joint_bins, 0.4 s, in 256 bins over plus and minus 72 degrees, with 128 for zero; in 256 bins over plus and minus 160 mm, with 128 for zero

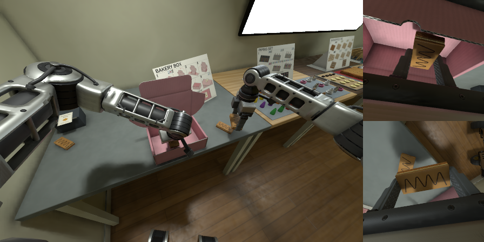R joints 72 32 -70 73 72 -95 -49, 542 -207 916, 0 0 -100, -100 6 0, 89. L joints 90 18 -114 106 56 -82 124, 451 81 872, 44 23 -87, -45 89 0, 41. Torso joints 425. Base. Camera 121 7 1302, 71 7 -70, 9 -100 0

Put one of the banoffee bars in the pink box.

129 128 128 128 128 127 128 185 120 125 121 117 120 137 130 72 124 128 128 128
